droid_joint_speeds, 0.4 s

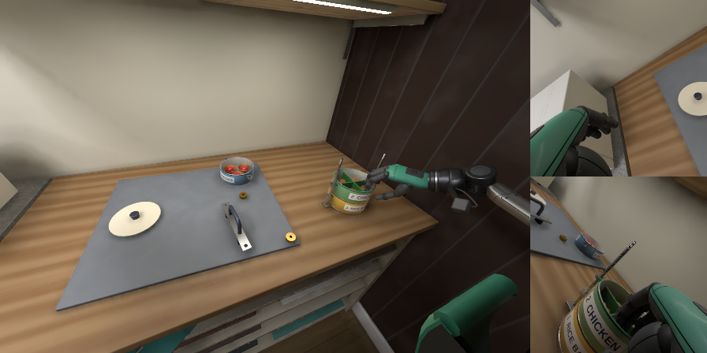R joints 138 116 -126 91 130 -55 -73, 429 -533 94, 40 17 -90, 75 50 43, 26, tips 15 25 124, 20 66 125, 5 66 125, -12 66 121, -27 52 110. L joints 102 85 -55 124 84 -97 46, 418 331 313, 0 0 -100, -98 -17 0, 96, tips 15 12 123, 21 -106 124, 4 -106 125, -13 -107 122, -28 -104 102. Torso joints 225. Base. Camera 150 -34 460, 74 -32 -59, -36 -93 5

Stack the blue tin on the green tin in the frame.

[-0.02, 0.00, 0.05, 0.02, -0.01, -0.02, 0.04, 0.78, 0.000, 0.000, 0.000, 0.000, 0.000, 0.000, -0.003, -0.002, 0.002, -0.002, -0.001, 0.002, 0.000, 0.000, 0.000, 0.00, 0.00, 0.00, 0.00, 0.00, 0.00, 0.00, 0.00, 0.000, 0.000, 0.000, 0.000, 0.000, 0.000, 0.000, 0.000, 0.000, 0.000, 0.000, 0.000, 0.000, 0.000, 0.000, 0.000, 0.000, 0.000, 0.000]
